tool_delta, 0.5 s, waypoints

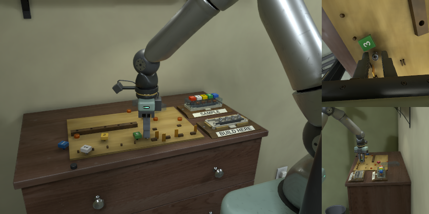R -39 401 766, 0 100 0, -4 0 100, 23. Base. Camera 433, 1 38 92, 100 -2 0

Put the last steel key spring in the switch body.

R500500498500500500486
